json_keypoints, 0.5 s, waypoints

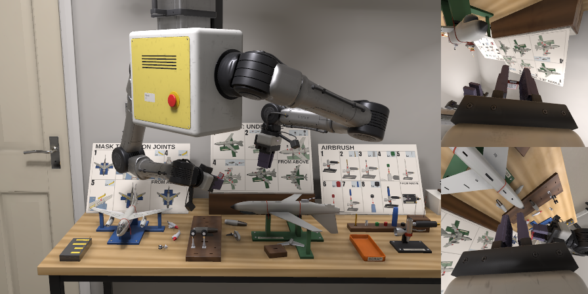R 314 -40 276, -16 10 -98, -95 -27 13, 13. L 210 92 202, 93 5 -38, 2 98 18, 23. Base. Camera -791 -967 643, 68 70 -21, 72 -69 0
{"right": {"points": [333.8, -51.5, 393.4, 329.8, -35.5, 273.5, 298.6, -44.4, 277.8]}, "left": {"points": [98.6, 86.1, 246.8, 210.1, 112.9, 205.5, 209.2, 70.6, 197.9]}, "base": [0.0, 0.0, 0.000]}

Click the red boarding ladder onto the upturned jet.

{"right": {"points": [320.7, 7.0, 381.8, 321.6, 22.0, 261.7, 289.2, 19.9, 265.6]}, "left": {"points": [168.3, 33.0, 205.9, 287.7, 48.1, 203.0, 288.5, 28.3, 200.4]}, "base": [-0.2, 0.2, 0.000]}
